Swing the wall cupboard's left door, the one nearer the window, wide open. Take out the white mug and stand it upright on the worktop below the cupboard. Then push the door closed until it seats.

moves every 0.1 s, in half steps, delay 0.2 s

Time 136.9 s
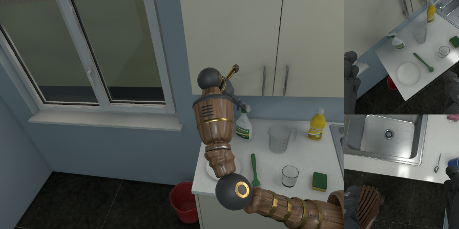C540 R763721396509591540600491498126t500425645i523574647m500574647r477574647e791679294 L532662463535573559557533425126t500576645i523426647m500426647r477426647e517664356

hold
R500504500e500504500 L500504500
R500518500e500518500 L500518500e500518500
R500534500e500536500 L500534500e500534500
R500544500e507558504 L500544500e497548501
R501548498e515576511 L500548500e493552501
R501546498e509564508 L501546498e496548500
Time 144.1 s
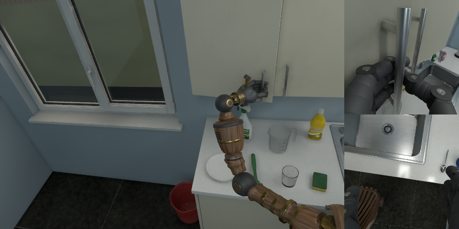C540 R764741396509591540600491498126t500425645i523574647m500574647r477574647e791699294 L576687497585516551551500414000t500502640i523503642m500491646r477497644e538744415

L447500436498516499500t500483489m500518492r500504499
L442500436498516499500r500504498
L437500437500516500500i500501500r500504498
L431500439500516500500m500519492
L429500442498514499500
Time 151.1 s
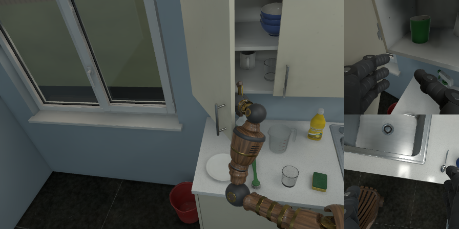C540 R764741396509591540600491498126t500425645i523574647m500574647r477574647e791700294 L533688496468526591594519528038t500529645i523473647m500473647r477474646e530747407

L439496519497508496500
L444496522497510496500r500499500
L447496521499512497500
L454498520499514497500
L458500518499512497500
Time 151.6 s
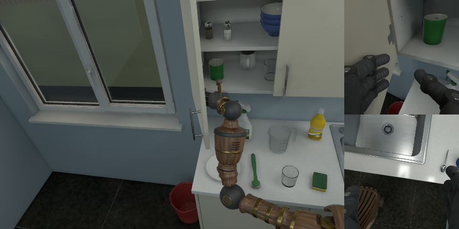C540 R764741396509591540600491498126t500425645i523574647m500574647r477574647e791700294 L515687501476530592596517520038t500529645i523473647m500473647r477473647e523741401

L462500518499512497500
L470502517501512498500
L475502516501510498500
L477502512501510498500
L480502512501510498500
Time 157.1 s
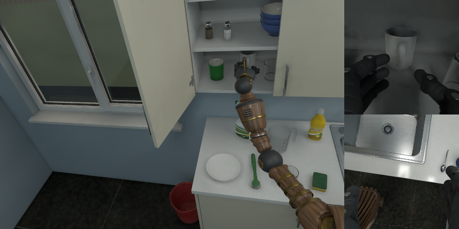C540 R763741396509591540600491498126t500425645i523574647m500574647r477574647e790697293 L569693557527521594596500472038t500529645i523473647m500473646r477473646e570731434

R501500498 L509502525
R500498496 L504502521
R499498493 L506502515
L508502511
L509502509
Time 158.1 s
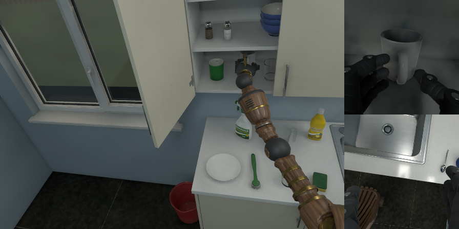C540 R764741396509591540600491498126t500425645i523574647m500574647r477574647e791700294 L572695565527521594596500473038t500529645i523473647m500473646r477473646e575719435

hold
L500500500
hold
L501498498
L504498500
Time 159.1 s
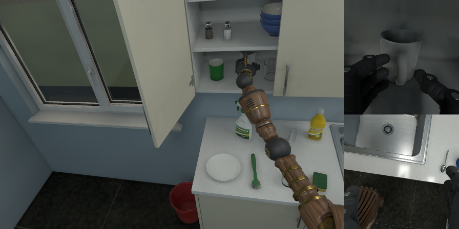C540 R763741396509591540600491498126t500425645i523574647m500574647r477574647e791699294 L573695566527521594596500473038t500529645i523473647m500473646r477473646e575718435

Lt500494500i500505500m500505500r500505500
Li500505500
Lt500494500i500505500m500505500r500505500
Lt500494500i500505500m500505500r500505500
Lt500494500i500505500m500505500r500505500
Lt500494500i500505500m500505500r500505500
Lt500494500i500505500m500505500r500505500
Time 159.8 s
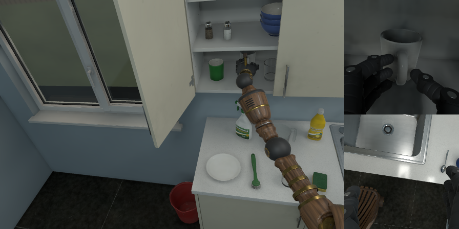C540 R764741396509591540600491498126t500425645i523574647m500574647r477574647e791699294 L573695566527521594596500473025t500522645i523480647m500479646r477479646e575718435

R501498498 L499498497t500494500i500505500m500505500r500505500
R500500504 L497500501t500494500i500506500m500505500r500505500
L498502503t500499499i500501499m500505500r500505500
Lt500500499m500505500r500505500
Li500500499m500505500r500499500
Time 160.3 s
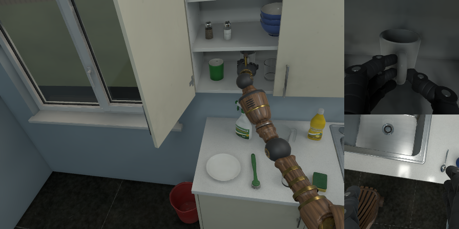C540 R764741396509591540600491498126t500425645i523574647m500574647r477574647e790697293 L573695566527521594596500473009t500514646i523486648m500487647r477486647e575718435

Lt500497499i500502500m500501500r500501500
Lt500492497i500504499m500501499r500503499
Lt500488496i500506499m500503498r500506498
Li500505498m500504498
hold
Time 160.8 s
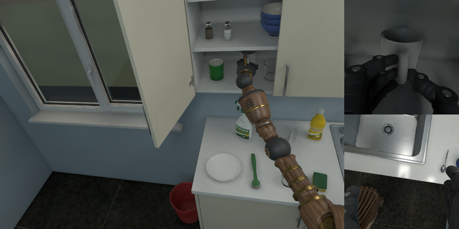C540 R763741396509591540600491498126t500425645i523574647m500574647r477574647e790697294 L572695566527521594596500473008t500515645i523486647m500489647r477488647e575718435

Li500506498m500505498
hold
Lr500506497
hold
Lm500506497
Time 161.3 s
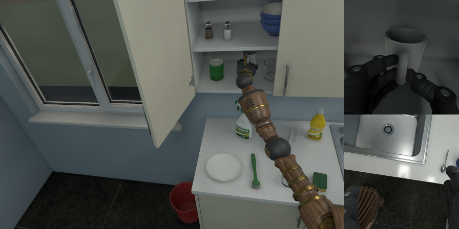C540 R763741396509591540600491498126t500425645i523574647m500574647r477574647e790697294 L572695566527521594596500473005t500512645i523487646m500489647r477488647e575718435

Lr500506498
L505498496
hold
hold
hold
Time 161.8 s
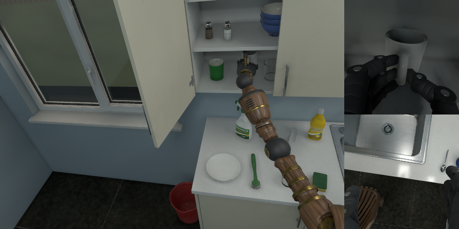C540 R763741396509591540600491498126t500425645i523574647m500574647r477574647e791700294 L573695566527521594596500473005t500512645i523488646m500490646r477488646e575719435

hold
L496500495
L493498492
L489498482
L485498473
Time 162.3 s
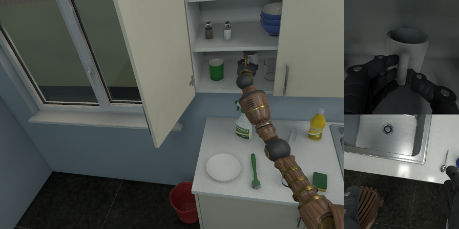C540 R763741396509591540600491498126t500425645i523574647m500574647r477574647e791699294 L572695565527521594596500473004t500512644i523488646m500490646r477489646e575719435

R499498497 L481496464
R501498498 L481496460t500493497m500506498r500505498
L484498459i500503499
L481498460
L481498460
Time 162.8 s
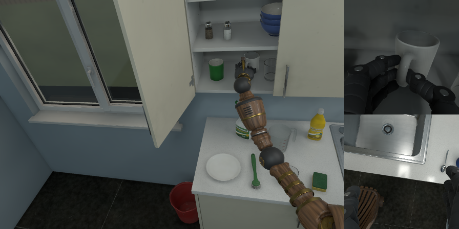C540 R763741396509591540600491498126t500425645i523574647m500574647r477574647e791700294 L568695557526521594596500473002t500510644i523490646m500491646r477490646e570731434

L478498458
L476498457
L475498459
R498500499 L479498463
L485498469
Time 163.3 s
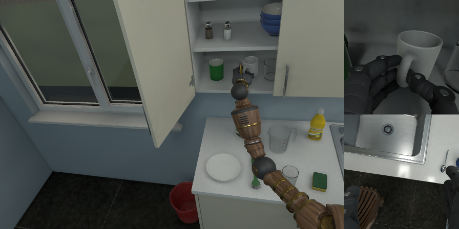C540 R764741396509591540600491498126t500425645i523574647m500574647r477574647e791700294 L563695546526521594596500473001t500510644i523491645m500491646r477491645e562741430

L489498478r500504499
L493498487
L497498494
hold
Lm500506498
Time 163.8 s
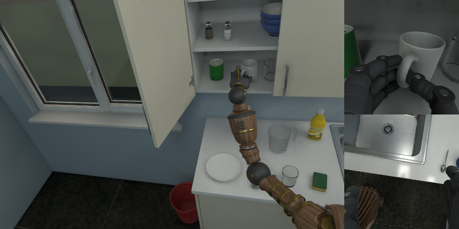C540 R763741396509591540600491498126t500425645i523574647m500574647r477574647e791699294 L559695540527521594596500473000t500509644i523492645m500491646r477491646e555744427

hold
Lt500496498m500504498r500503499
Lt500499500i500501500m500501500r500501500
R501498498 L501498498t500501500i500499500m500499500r500499500
R501500503 L499500502t500502500i500497500m500498500r500498500
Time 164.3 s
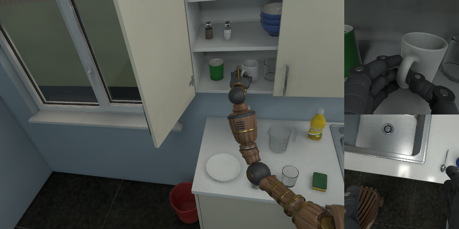C540 R763741395509591540600491498126t500425645i523574647m500574647r477574647e791699293 L560695540527521594596500472000t500509643i523492645m500492646r477491646e555744427

R500500504 Lt500503500i500496500m500496500r500496500
Lt500505500i500495500m500495500r500495500
Lt500513501i500487501m500487501r500487501
L499498497t500521501i500479501m500480500r500480501
R502500497 L503498499t500527501i500477502m500478501r500478501
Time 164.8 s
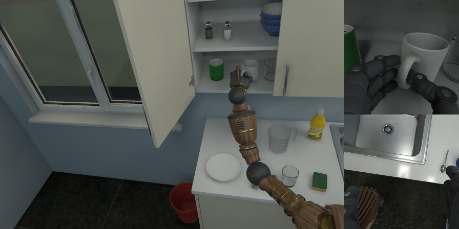C540 R763741396509591540600491498126t500425645i523574647m500574647r477574647e790697293 L559695540527521594596500473009t500513644i523487645m500487646r477486646e555744427

Lt500530500i500473501m500475500r500474500
Lt500532500i500470500m500471500r500471500
Lt500534498i500473499m500472499r500472499
L498500499t500521499i500482499
Lm500490499r500491499
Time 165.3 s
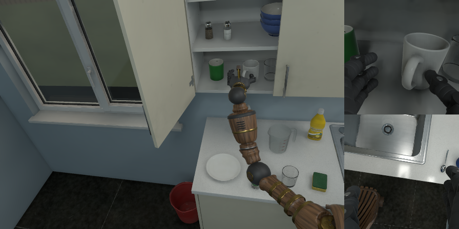C540 R764741396509591540600491498126t500425645i523574647m500574647r477574647e791699294 L560695540527521594596500473091t500555646i523446647m500446647r477446647e555744427

hold
Lt500501500
Lt500500501
Lt500500501
Lt500499500
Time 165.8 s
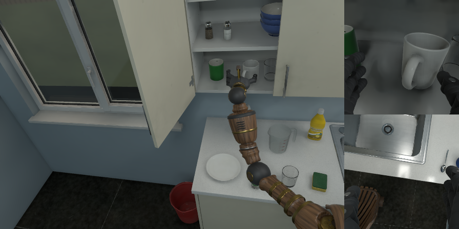C540 R764741396509591540600491498126t500425645i523574647m500574647r477574647e791699294 L560695540527521594596500473111t500566645i523437647m500437646r477437646e555744427

hold
hold
Lt500501500
Lt500501500
L499498497500502500500
R499498497 L499498497
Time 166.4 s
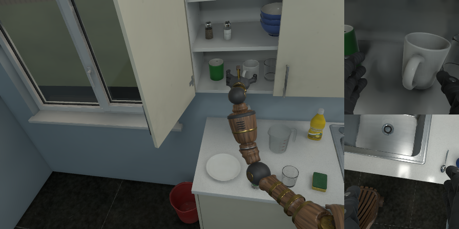C540 R764741396509591540600491498126t500425645i523574647m500574647r477574647e791699294 L559695540527521594596500473110t500565645i523437647m500437646r477437646e555744427

L504498500497504501500
L506498501497504501500
L504496500499504502500
R501500498 L502496497499504502500
L500496496497506501500
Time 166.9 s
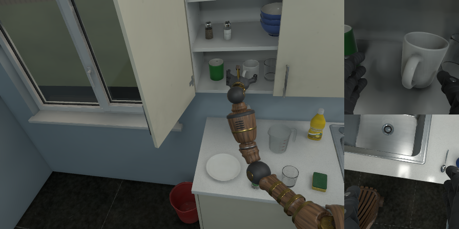C540 R763741396509591540600491498126t500425645i523574647m500574647r477574647e791699294 L560695540529522593595500470111t500565645i523437647m500437646r477437646e556743427

L500496496497506501500
L499496497497506501500
L499498497497506501500
L502496497497506501500
L504496497496506503500
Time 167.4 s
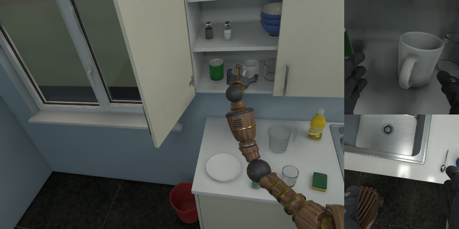C540 R764741396509591540600491498126t500425645i523574647m500574647r477574647e792700294 L560694539534524591594500465111t500565645i523437647m500437646r477437646e556740428

L504496497496508503500
L504496497496508500500
L503496495496506500500
R498498499 L501492494496506503500
L501496498496506503500
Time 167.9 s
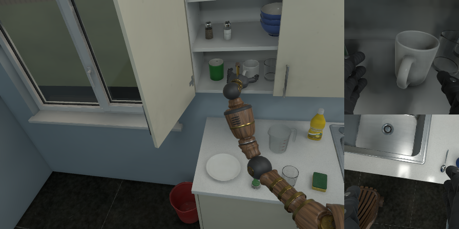C540 R764741396509591540600491498126t500425645i523574647m500574647r477574647e792701294 L562694539539528587591500459111t500565645i523437647m500437646r477437646e557736429

L500498500497506501500
L500500500497506501500
L501496498497506501500
L502494497497506501500
L502496497499504502500
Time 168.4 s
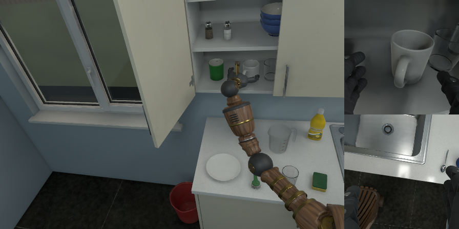C540 R763741396509591540600491498126t500425645i523574647m500574647r477574647e790698293 L562693538544531584589500454111t500565645i523437647m500437646r477437646e557732429

L504498497499504502500
L503498499497504501500
L502498501497504501500
hold
L501498498
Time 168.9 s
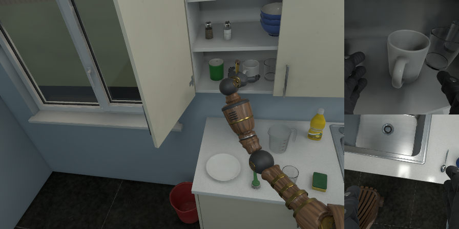C540 R764741396509591540600491498126t500425645i523574647m500574647r477574647e791700294 L563692538548534581586500449111t500565645i523437647m500437646r477437646e558728430

hold
hold
hold
hold
hold
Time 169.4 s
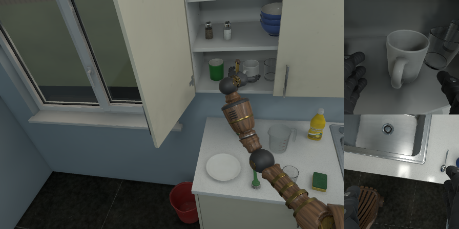C540 R764741395509591540600491498126t500425645i523574647m500574647r477574647e791700294 L563692538548534581586500449111t500565645i523437647m500437646r477437646e559728430

R499498497 L496498495
hold
hold
L503500504
R501500498
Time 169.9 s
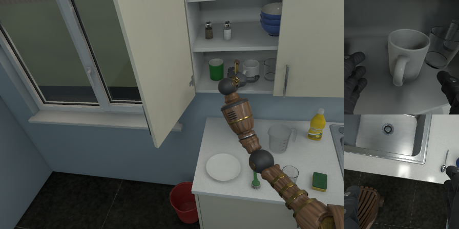C540 R763741396509591540600491498126t500425645i523574647m500574647r477574647e791699294 L562692537548534581586500449111t500565645i523437647m500437646r477437646e558728430

hold
L503500502
L508502511
R499500502 L512504520
R499500502 L515506527
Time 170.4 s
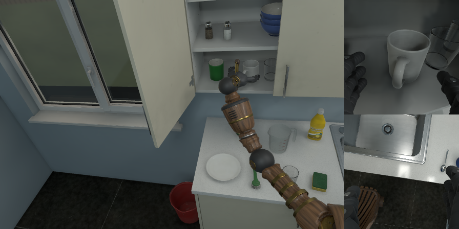C540 R764741395509591540600491498126t500425645i523574647m500574647r477574647e792701294 L563692538548534581586500449111t500565645i523437647m500437646r477437646e559727430

L518506529500502500500
L520506530
L520504525
R499498497 L515502522
L511504522
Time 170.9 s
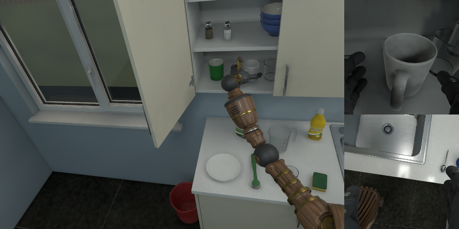C540 R764741396509591540600491498126t500425645i523574647m500574647r477574647e791700294 L568694546550534580585500447111t500565645i523437647m500437646r477437646e564721432

L506504517
L503502511
hold
hold
hold
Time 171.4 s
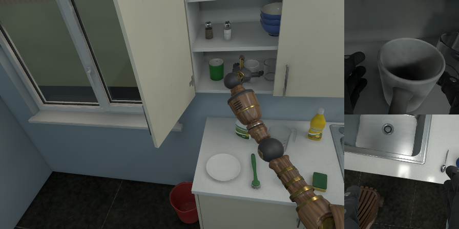C540 R763741396509591540600491498126t500425645i523574647m500574647r477574647e790698293 L571695551549534580585500448111t500565645i523437647m500437646r477437646e567714432

hold
L502500501
Lt500495500i500505500m500505500r500505500
L503498499
L502498497t500495500m500505500r500505500
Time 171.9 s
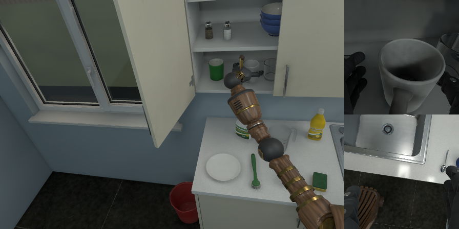C540 R763741396509591540600491498126t500425645i523574647m500574647r477574647e791699294 L571695551549534580585500448111t500565645i523437647m500437646r477437646e567714432

R499498497 Lt500497500i500505500m500506500r500506500
L497498496t500498500i500505500m500506500r500506500
L500498500t500498500i500505500m500506500r500506500
L503500502t500497500i500505500m500506500r500506500
Lt500496500i500505500m500506500r500506500
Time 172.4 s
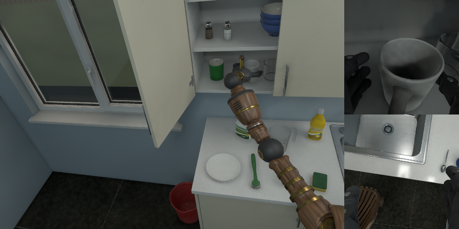C540 R763740395509591540600491498126t500425645i523574647m500574647r477574647e791700294 L570695550549534580585500448096t500560645i523445647m500446646r477446646e567714432

L502500501t500496500i500505500m500506500r500506500
Lt500496500i500505500m500506500r500506500
Lt500495500i500505500m500506500r500506500
Lt500495500i500505500m500506500r500506500
L497498498t500499500i500505500m500505500r500505500
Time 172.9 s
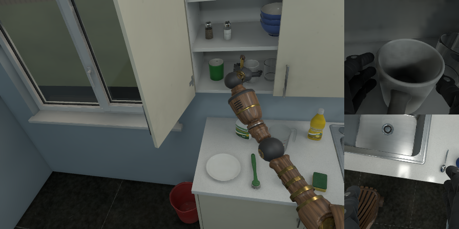C540 R764741396509591540600491498126t500425645i523574647m500574647r477574647e791700294 L571695551549534580585500448085t500556645i523451647m500453646r477453646e568714432

Li500505500m500505500r500505500
L497500498i500505500m500505500r500505500
L498498495i500505500m500505500r500505500
Li500505500m500500501r500500501
Li500505500m500499500r500499500
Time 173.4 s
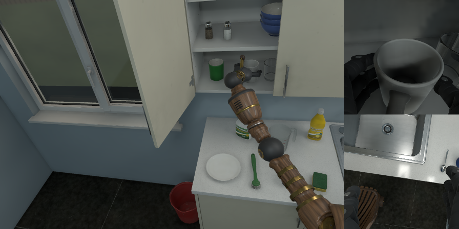C540 R764741395509591540600491498126t500425645i523574647m500574647r477574647e791700294 L571695551549534580585500448076t500554645i523458647m500460646r477460646e568715432

Li500505500
Li500505500
Lt500489500i500503500m500503500r500503500
Lt500476499i500508499m500510499r500510499
Lt500464495i500515497m500516498r500516498
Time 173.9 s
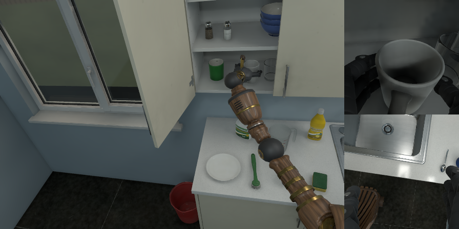C540 R764741395509591540600491498126t500425645i523574647m500574647r477574647e791699294 L571695551549534580585500448076t500555645i523464647m500461647r477460647e567715432

Lt500463494i500518496m500518497r500518497
L500500500i500520496m500519497r500519497
L501500498
hold
L500500496
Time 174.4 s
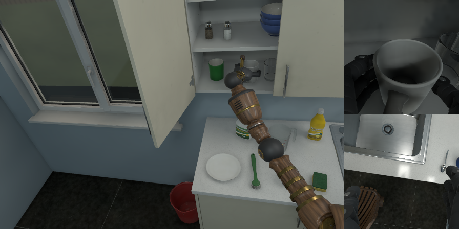C540 R764741396509591540600491498126t500425645i523574647m500574647r477574647e791699294 L571695551549534580585500448070t500550645i523463647m500461647r477461647e567715432

L500500496
L505500498
L507500499
L507500499
hold
